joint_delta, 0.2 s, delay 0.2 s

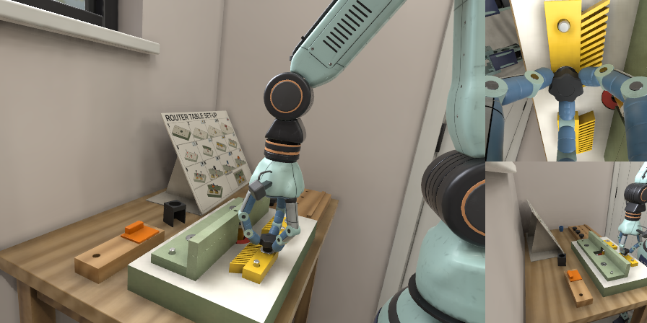R joints -1 -7 142 0 34 39, 249 6 62, 1 1 -100, 79 -62 0, 29, tips 0 -23 145, 20 11 146, -19 12 145. Torso joints 171. Base. Camera 167 481 312, 29 -93 -23, -94 -32 10

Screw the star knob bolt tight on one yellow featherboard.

R497498500493502876485t500523487i471483479m528483480
